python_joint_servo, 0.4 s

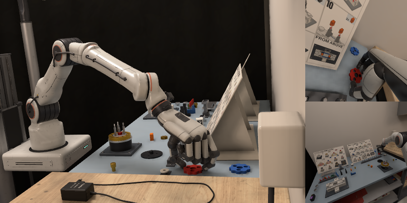R joints 30 42 70 4 37 -29, 769 -351 7, 1 0 -100, 95 -33 1, 33, tips 22 28 162, 22 104 162, 9 62 105, -14 57 94, -31 55 85. Torso joints 407. Base. Camera 941 -1378 424, -26 95 -19, 96 25 -9
arm.servo_j([0.521, 0.726, 1.228, 0.064, 0.642, -0.507])
arm.gripper.move(0.033)
arm.move_thumb(0.022, 0.028, 0.162)
arm.move_index(0.022, 0.104, 0.162)
arm.move_middle(0.009, 0.062, 0.105)
arm.move_ring(-0.014, 0.057, 0.094)
arm.move_little(-0.031, 0.055, 0.085)
torso.move(0.407)
base.move(0.000, 0.000, 0.000)

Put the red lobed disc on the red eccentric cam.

arm.servo_j([0.523, 0.726, 1.244, 0.088, 0.617, -0.517])
arm.gripper.move(0.026)
arm.move_thumb(0.023, 0.032, 0.157)
arm.move_index(0.024, 0.098, 0.156)
arm.move_middle(0.009, 0.062, 0.106)
arm.move_ring(-0.014, 0.057, 0.093)
arm.move_little(-0.030, 0.055, 0.085)
